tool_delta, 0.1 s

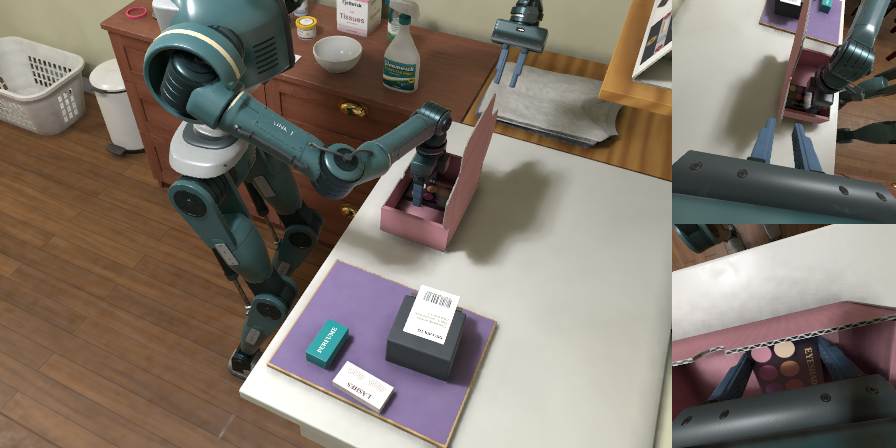R 199 1012 1066, -1 100 0, 45 1 89, 85. L 366 772 1162, -27 80 -53, -89 0 45, 24. Base. Camera 1027, -1 73 69, 100 1 0

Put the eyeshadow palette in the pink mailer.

R500500501500500500512 L500500500 B500500500
